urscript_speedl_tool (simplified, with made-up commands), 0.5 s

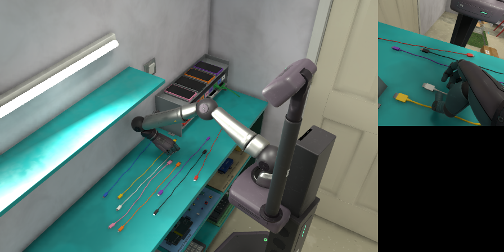R -73 1330 1410, 24 90 37, 83 0 -56, 14, tips 18 27 106, 18 67 108, 6 43 75, -10 40 66, -22 39 60. Base. Camera 2165, 1 64 77, 100 -1 0

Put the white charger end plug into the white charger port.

speedl(in_tool([0.005, 0.008, 0.073, 0.00, 0.00, 0.00]), a=5)
rq_move(219)
set_thumb([0.000, 0.000, 0.000])
set_index([0.000, 0.000, 0.000])
set_middle([0.000, 0.000, 0.000])
set_ring([0.000, 0.000, 0.000])
set_little([0.000, 0.000, 0.000])
set_base([0.000, 0.000, 0.000])
